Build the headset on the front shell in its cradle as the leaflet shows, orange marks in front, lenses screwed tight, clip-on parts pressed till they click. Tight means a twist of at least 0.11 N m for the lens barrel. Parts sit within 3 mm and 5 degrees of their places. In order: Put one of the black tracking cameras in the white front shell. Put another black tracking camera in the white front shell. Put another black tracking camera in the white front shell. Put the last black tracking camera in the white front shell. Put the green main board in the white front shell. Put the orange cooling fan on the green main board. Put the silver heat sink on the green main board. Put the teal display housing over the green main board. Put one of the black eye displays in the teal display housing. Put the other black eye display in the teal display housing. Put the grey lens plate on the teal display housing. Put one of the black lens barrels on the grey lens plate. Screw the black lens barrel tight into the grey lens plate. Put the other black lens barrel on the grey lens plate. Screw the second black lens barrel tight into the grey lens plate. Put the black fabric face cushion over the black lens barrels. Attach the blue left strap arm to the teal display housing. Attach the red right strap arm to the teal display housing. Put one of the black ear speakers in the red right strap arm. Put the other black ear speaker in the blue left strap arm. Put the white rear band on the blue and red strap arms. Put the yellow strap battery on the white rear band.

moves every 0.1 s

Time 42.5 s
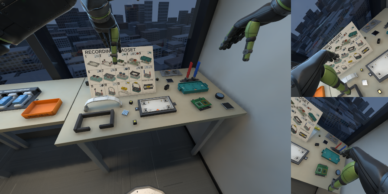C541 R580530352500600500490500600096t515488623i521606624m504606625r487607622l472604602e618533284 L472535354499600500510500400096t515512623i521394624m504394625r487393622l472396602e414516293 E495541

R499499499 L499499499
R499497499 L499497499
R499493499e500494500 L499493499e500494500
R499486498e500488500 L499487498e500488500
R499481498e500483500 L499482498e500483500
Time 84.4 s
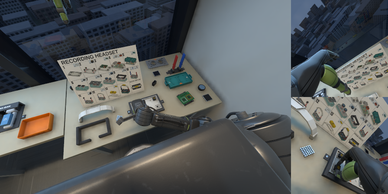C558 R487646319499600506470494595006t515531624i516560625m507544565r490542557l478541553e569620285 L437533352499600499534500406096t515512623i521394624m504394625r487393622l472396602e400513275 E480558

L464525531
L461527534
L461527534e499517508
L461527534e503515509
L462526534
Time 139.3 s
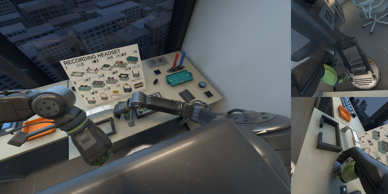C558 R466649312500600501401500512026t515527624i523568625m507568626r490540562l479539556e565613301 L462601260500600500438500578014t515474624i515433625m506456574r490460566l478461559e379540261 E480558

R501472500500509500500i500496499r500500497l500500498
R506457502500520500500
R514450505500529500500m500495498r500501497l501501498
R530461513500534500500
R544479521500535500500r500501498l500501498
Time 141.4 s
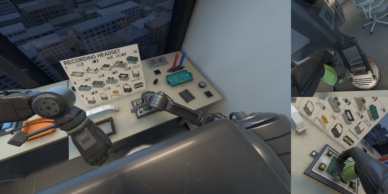C558 R502644330500600501463500593026t515526624i524568625m506567625r490542557l478542552e582615286 L462601260500600500438500578014t515474624i515433625m506456574r490460566l478461559e379540261 E480558

R500505499
R501504499
R501504499
R500504499
R500502499
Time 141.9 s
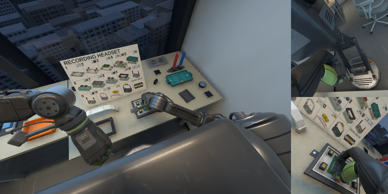C558 R501646330500600501463499593026t515526624i524567625m506567625r490542557l478542552e583615285 L461601260500600500438500578014t515474624i515433625m506456574r490460566l478461559e379540261 E480558

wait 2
R500500499
R500499499t501507499i499498500m500497500r500501500
Rt500502500i500499500m500499500
Rt500499500i500501500m500501500r500499500
Rt500497500i500503500m500503500r500499500
Rt500496500i500504500m500504500
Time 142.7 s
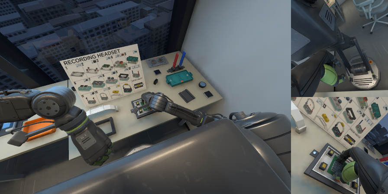C558 R501646330500600501463500593031t515524625i523570625m506569625r490541557l478542552e582615285 L461601260500600500438500578014t515474624i515433625m506456574r490460566l478461559e379540261 E480558

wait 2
Rm500501500r500499502l500499502
Rl500498502
R501498499m500501500l501498502
R501497499r500500502l501498503
R500492499i500501500
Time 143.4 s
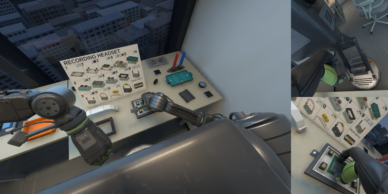C558 R502645330500600500463500593036t515521625i524572625m506572625r491540560l479539555e583615285 L462601260500600500438500578014t515474624i515433625m506456574r490460566l478461559e379540261 E480558

R500485499r499501504l500501504
R500483499r499500504l500501503
R501485499r500501503l500500503
R501491499r500500502
Rr500500502
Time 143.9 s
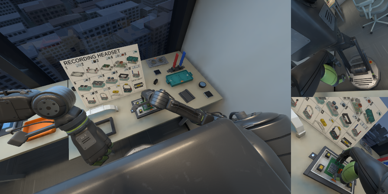C558 R502639329500600501463500593037t515521625i524573625m506572625r490541565l479539559e581615287 L462601260500600500438500578014t515474624i515433625m506456574r490460566l478461559e379540261 E480558

hold
Rr500499501
hold
Rt500493501i500509500m500504500r500499501
Rt499475500i500529497m500519499r499502515l500499505
Rt500456491i499542490m499538493r497525542l499507530
Rt500454483i497545482m498544487r496566544l495541545
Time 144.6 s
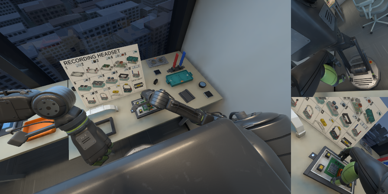C558 R502639329500600501463500593085t514496625i524601622m506593624r489543586l479537570e581615287 L462601260500600500438500578014t515474624i515433625m506456574r490460566l478461559e379540261 E480558

Rt500468482m498536485r498581523l489578523
Rr501559498l491576493
Rt500495495i500504497m499510494r502526492
Rr501513493l501513489
R502499501t501503503i500494505m500495505r500499503l503496504
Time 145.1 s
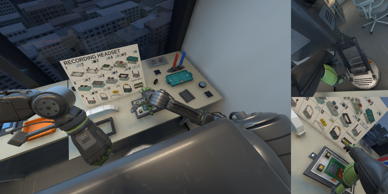C558 R502639329500600501463500593096t515464607i521629607m504630608r488626608l469623586e581615287 L462601260500600500438500578014t515474624i515433625m506456574r490460566l478461559e379540261 E480558

R509498509t500512509i500488510m500488510r499490509l503492508
R519497518t500512509i500488510m500488510r500488509l502492508
R532495529t500511507i500488508m500488508r500494504l501493507e529479509
R541494537t500506504m500494504r500495503l500496503
R544494541m500496502l500497503
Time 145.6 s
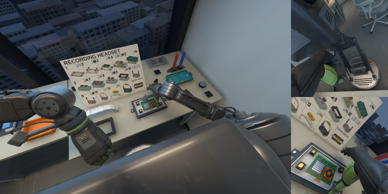C558 R514637342501600500463500593096t515478617i521613620m504614621r488616616l472610598e593607290 L462601260500600500438500578014t515474624i515433625m506456574r490460566l478461559e379540261 E480558

R544494540t500503502r500497502
R544494540t500499500i500498501m500498501
R544493540t500500499i500496502m500497501
R544493541501501499500t500498499i500500501m500500501
R544494541t500502501i500501500m500501500
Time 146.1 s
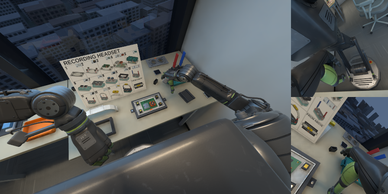C558 R538635365501600501463500593096t515480618i521610622m504611623r488613618l472610598e606592293 L461601260500600500438500578014t515474624i515433625m506456574r490460566l478461559e379540261 E480558

R544494540i500502499
R543493540
R540495537
R535498532
R524503522
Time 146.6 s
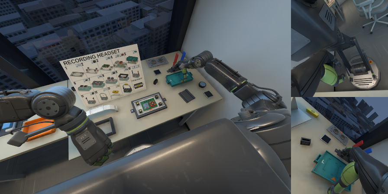C558 R561633386501600500464500593096t515482620i521612621m504612622r488613618l472610598e608585297 L461601260500600500438500578014t515474624i515433625m506456574r490460566l478461559e379540261 E480558

R514507512
R506505504
R501502500
hold
R499499499
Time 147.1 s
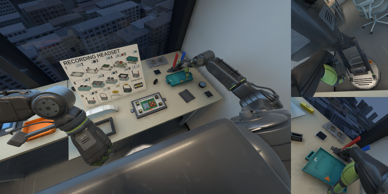C558 R565635389501600501464499593096t515482620i521612621m504612622r488613618l472610598e607586298 L461601260500600500438500578014t515474624i515433625m506456574r490460566l478461559e379540261 E480558

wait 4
R499498498
R498498498
hold
hold
hold
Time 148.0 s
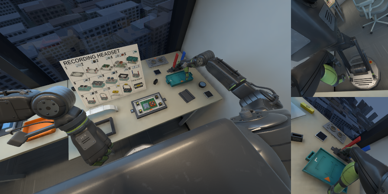C558 R564635389501600501464499593096t515482620i521612621m504612622r488613618l472610598e607586298 L461601260500600500438500578014t515474624i515433625m506456574r490460566l478461559e379540261 E480558

R500506499
R499514500500500501500
R499522500
R500525500
R500519499500500500500
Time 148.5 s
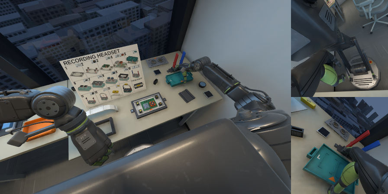C558 R564646390500600500464500593096t515482620i521612621m504612622r488613618l472610598e604590298 L461601260500600500438500578014t515474624i515433625m506456574r490460566l478461559e379540260 E480558

R500509499t500504502i500494503m500494503r500495503l500496503
R499503499t500505503
R499501499i500494503m500494502r500495503l500494504
Rt500504502i500496502m500495501r500494501l500494503
Rt500505502i500496501m500495500r500494500l500496503
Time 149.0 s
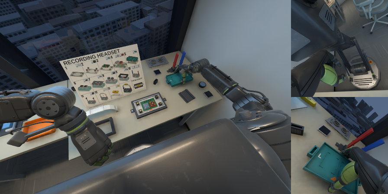C558 R564648390500600501464499593096t515487623i521606624m504604625r488605622l472602603e603591298 L461601260500600500438500578014t515474624i515433625m506456574r490460566l478461559e379540261 E480558

Rt500501500i500501499m500495500r500495500l500499501
Ri500502499m500495500r500495500l500501500
Rt500506502i500499500m500499500r500497500l501497501
Rt500519505i500492503m500497501
Rt500531505i500486504m500494501r500496501l500498501
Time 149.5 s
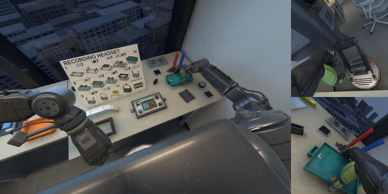C558 R564648390500600500464500593096t515489623i521605624m504603625r488602621l472599605e604591298 L461601260500600500438500578014t515474624i515433625m506456574r490460566l478461559e379540261 E480558

Rt500532504i500487503m500491500r500494501
Rt500531504i499484504m500489500l500499501
hold
R499497498m500488501
R499486497i500483504m501489501
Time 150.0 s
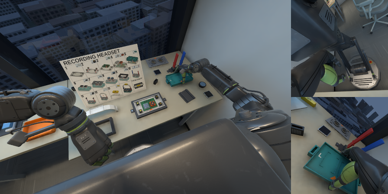C558 R564647389500600500464500593096t516490624i520605624m503602625r487602621l472598605e604591298 L461601260500600500438500578014t515474624i515433625m506456574r490460566l478461559e379540261 E480558

R495474495
R481468482
R466470468
R457479459t498530504i500485504
R455488457
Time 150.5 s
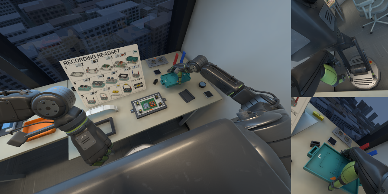C558 R549634376500600501464499593096t515490624i521605625m504602626r487602621l472598605e608588295 L461601260500600500438500578014t515474624i515433625m506456574r490460566l478461559e379540261 E480558

R454495456
R454496456
R453496456
R453496456
R454496456
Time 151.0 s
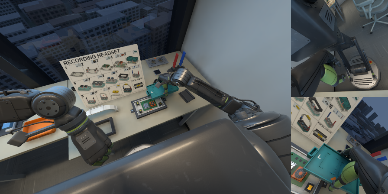C558 R524632352500600501464499593096t514489623i521604625m504601626r487602621l472598605e601598293 L461601260500600500438500578014t515474624i515433625m506456574r490460566l478461559e379540261 E480558

R455497457
R458499460
R463502465
R475508476
R487512487
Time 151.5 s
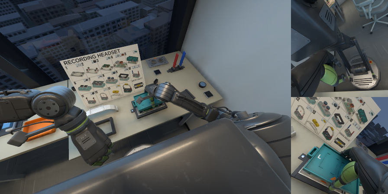C558 R506635335500600501464499593096t514489623i522604625m504601626r487602621l472598605e586611292 L462601260500600500438500578014t515474624i515433625m506456574r490460566l478461559e380540261 E480558

R496509494t501531504i498486503r501493501
R499504497
hold
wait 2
Rt498529503
R501499500
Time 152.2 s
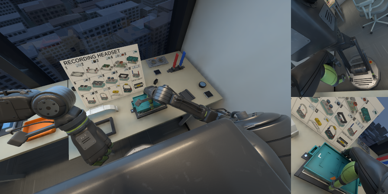C558 R505637334500600501464500593096t516490624i520604625m504602626r488601621l472598605e585612290 L462601260500600500438500578014t515474624i515433625m506456574r490460566l478461559e379540261 E480558

R502499500
hold
hold
hold
R500503498500499500500e503497501
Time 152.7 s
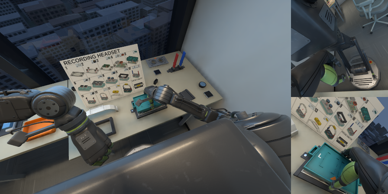C558 R505637334500600501464499593096t515490624i520604625m504602626r488601621l472598605e585612290 L462601260500600500438500578014t515474624i515433625m506456574r490460566l478461559e379540261 E480558

R500508497499498500500
R501510498
R501509498
R501507499
R500505499t497529503i500486503
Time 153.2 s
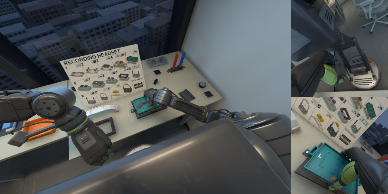C558 R506642333500600500462501593096t515490624i520604625m504602626r488601621l472598605e587611289 L462602260500600500438500578014t515474624i515433625m506456574r490460566l478461559e379540261 E480558

R500504499
R500503499
R500502499
R500501499500500499500
hold
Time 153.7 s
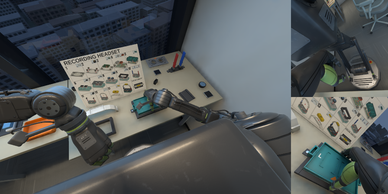C558 R505643334500600501462499593096t514490623i521603625m504602626r488602621l472598605e587612288 L461602260500600500438500578014t515474624i515433625m506456574r490460566l478461559e379540261 E480558

hold
R501505499t499535504i500484504m500488500r501492502
R501508499t500540503i499481504m500487500r501491502
R501510498t500542503
R501513498t501543503r501493501
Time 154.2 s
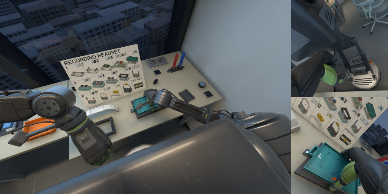C558 R505644334500600502462498593096t513489623i520604625m504601625r488601622l472598605e587612288 L461602260500600500438500578014t515474624i515433625m506456574r490460566l478461559e379540262 E480558

R502514498t503545502i500479504r500495501
R502515498
hold
R502515498
hold
hold
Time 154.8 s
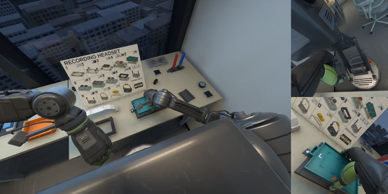C558 R505644334500600502462498593096t513490624i520604625m503602625r487602622l472598605e587612288 L461602260500600500438500578014t515474624i515433625m506456574r490460566l478461559e379540262 E480558

R501506499
R501500500t502533504i500484504m500490501r500496501
R500499500t500510503i500494502m500496501r500498500
Rt499499500i499500500m500501500r500501500l500501500
Rt499498499i500502499m500503500r500503500l500503499
